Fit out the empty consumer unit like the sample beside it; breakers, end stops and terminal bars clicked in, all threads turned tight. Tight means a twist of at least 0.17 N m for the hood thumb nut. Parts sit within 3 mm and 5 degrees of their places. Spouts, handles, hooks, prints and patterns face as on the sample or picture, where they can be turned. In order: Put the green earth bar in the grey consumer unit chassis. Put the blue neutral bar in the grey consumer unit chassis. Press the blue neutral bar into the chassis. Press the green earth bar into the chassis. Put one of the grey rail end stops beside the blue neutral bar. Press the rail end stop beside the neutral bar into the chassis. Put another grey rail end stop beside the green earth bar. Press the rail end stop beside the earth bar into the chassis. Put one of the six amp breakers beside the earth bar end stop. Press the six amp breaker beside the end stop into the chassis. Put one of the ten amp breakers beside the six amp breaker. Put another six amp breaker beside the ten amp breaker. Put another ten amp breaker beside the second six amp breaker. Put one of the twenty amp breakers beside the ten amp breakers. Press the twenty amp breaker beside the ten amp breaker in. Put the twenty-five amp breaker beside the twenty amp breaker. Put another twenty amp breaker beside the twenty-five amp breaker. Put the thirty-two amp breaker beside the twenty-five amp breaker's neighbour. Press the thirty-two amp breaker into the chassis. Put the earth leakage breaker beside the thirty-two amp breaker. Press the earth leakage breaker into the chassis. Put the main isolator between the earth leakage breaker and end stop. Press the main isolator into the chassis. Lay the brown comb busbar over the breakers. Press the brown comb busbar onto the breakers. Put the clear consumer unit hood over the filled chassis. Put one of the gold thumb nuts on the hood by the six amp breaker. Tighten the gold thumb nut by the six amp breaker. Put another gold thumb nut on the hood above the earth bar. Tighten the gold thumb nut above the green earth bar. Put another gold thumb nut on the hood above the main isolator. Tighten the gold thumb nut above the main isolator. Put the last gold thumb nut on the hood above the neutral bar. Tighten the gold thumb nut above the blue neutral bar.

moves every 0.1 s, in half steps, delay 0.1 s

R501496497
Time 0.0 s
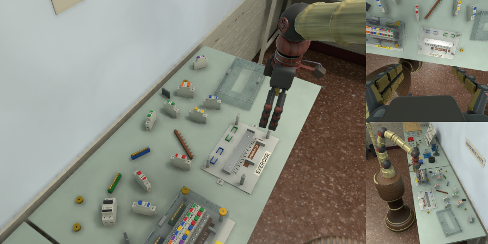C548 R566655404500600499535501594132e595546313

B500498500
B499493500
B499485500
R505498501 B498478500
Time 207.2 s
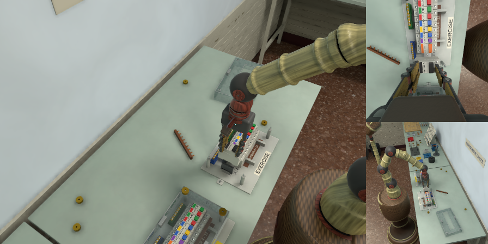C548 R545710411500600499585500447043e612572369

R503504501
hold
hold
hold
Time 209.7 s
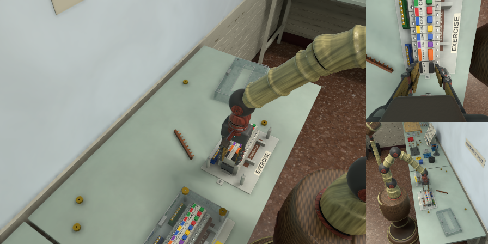C548 R546724412500600500585500447043e604576375

hold
hold
R502500499500500500514
hold
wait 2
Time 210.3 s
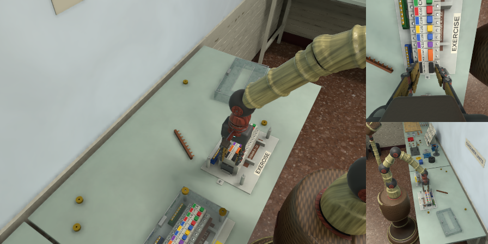C548 R546724412501600500585500447043e604576375

hold
R503496501
hold
hold
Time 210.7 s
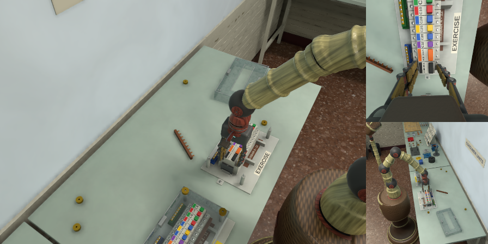C548 R546725412500600500585500447057e604576375

R504502502
R504514507
R504522507
R506534506
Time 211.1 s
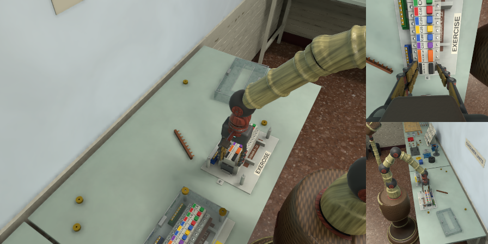C548 R547725413500600500585500447058e603577376

R506540506
R506542506
R506534506
R507520505
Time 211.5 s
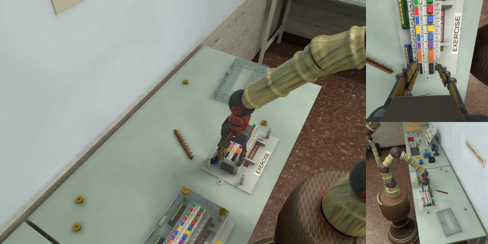C548 R546726413500600499585499447059e602577377

R507504505
R507492505
R506484503
R506482499
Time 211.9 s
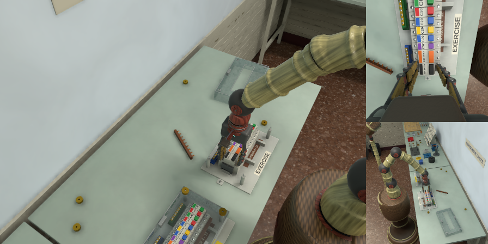C548 R547725414501600499585499447057e603577376

R503486498
hold
hold
hold
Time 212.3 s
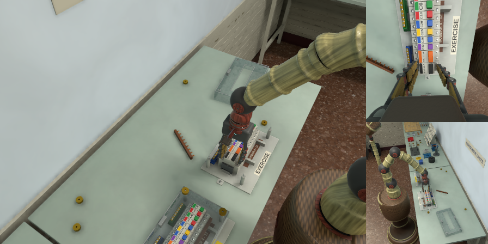C548 R547723414500600500585500447057e605576375

R502498499
hold
hold
R503498498
hold
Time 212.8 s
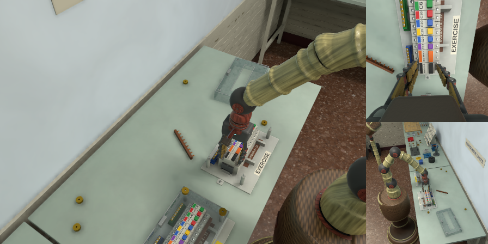C548 R547723414500600500585500447057e605576375

hold
hold
R503480501
R501462502500500500470
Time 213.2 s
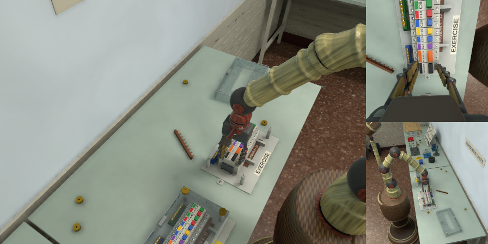C548 R547723413501600500585500447057e605576375

R489444509500498500500
R473438518500492500500
R453454530500472500500
R437480539500450500500
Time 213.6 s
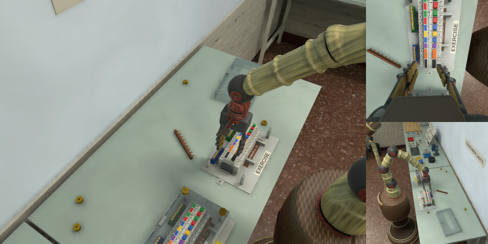C548 R543712416500600500588500452055e609573373

R416496554500436500500
R401498564500432500500
R397498566500432500500
R401498564501432502500
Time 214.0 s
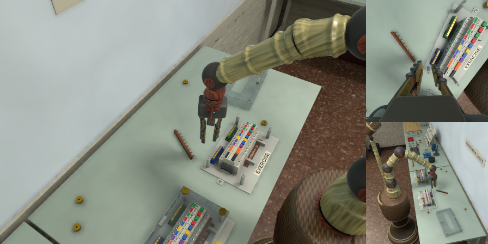C548 R524711428501600500600499497027e595577381

R417498553502438503500
R435504540502448503500
R454520529501466502500
R468538521501482502500
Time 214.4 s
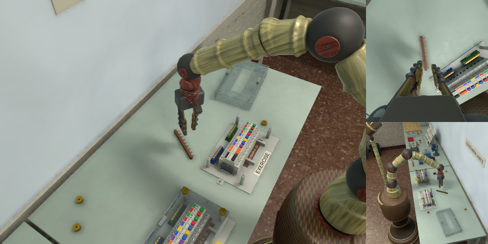C548 R506712439500600500592500538027e582585390

R484554512
R495560503
R503562498501500502500
R503554498
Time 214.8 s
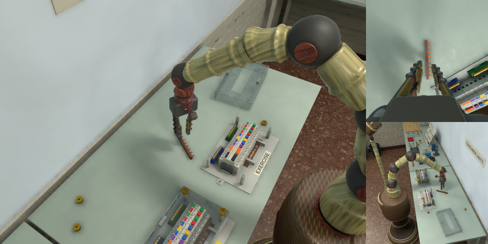C548 R503724441500600500590500543027e574592395

R503538498
R502520499
hold
hold
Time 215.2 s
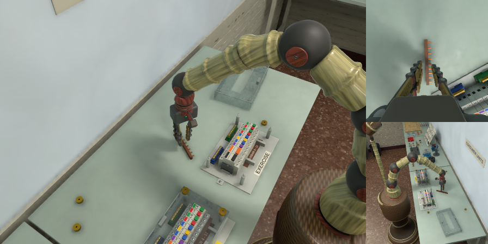C548 R503732441500600500590500543027e571596397

R502496499
hold
R502500499
R500508500
